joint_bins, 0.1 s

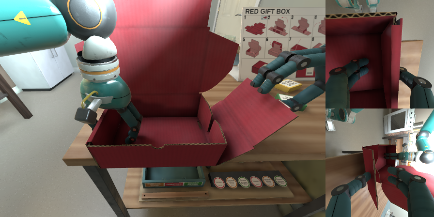R joints 35 80 -44 106 141 -51 -86, 388 -213 130, 5 86 -51, 3 51 86, 37, tips 0 -28 146, 12 25 147, -12 26 147. L joints 61 35 -60 101 -118 98 152, 413 90 22, 2 6 -100, 16 99 6, 50, tips 0 34 145, 12 -33 147, -12 -33 147. Torso joints 485. Base. Head -4 37. Camera 194 -6 255, 80 -6 -60, -7 -100 0

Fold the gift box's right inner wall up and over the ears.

129 124 130 131 129 131 131 71 128 128 128 128 128 128 128 128 128 128 128 128 128 128 128 128 113 128 128 128 128 128 128 128 128 128 128 128 128 128 128 128
